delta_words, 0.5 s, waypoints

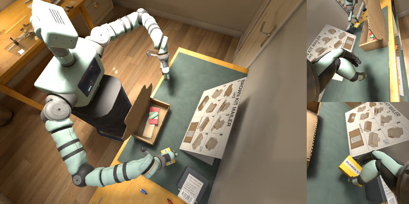R 18 808 55, 0 100 0, 93 0 37, 45, tips 13 12 104, 18 69 105, 3 69 105. L 16 750 520, 0 100 0, -30 0 95, 30, tips 13 -18 105, 18 -61 105, 3 -61 105. Base. Camera 1734, -7 91 42, 100 7 0

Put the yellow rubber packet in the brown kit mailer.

R left 54 up 31 away 73 ccw 29 close 15t500514498i500491499m500494499 L right 0 open 1t500500500i500500500m500500500 B500500500
